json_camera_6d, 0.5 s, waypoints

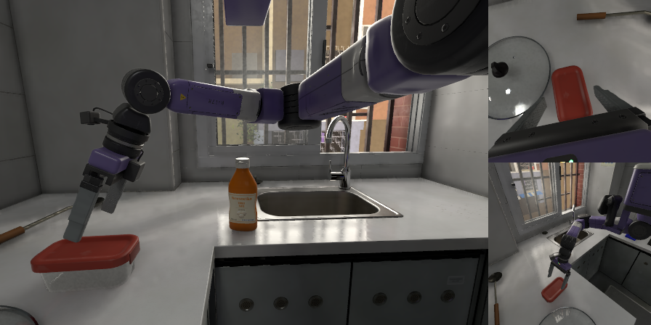R -287 106 440, -43 90 12, -9 -18 98, 110. Camera 307, -1 -98 -18
{"arm": {"position": [-0.287, 0.106, 0.440], "rotation": [-0.899, -0.408, -0.160, -0.094, -0.177, 0.980], "gripper": 0.110}}

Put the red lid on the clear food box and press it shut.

{"arm": {"position": [-0.272, 0.062, 0.433], "rotation": [-0.900, -0.406, -0.160, -0.095, -0.176, 0.980], "gripper": 0.110}}
